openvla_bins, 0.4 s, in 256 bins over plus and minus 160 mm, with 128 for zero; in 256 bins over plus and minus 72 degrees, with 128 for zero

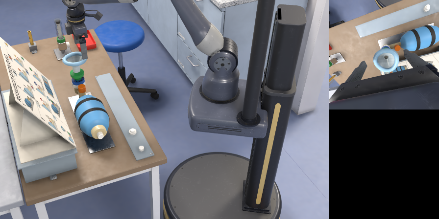R -329 -241 1749, 1 76 65, 38 60 -70, 110. Base. Camera 1214, -1 -76 -65

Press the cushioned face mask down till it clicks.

177 106 135 128 128 128 255 128 128 128
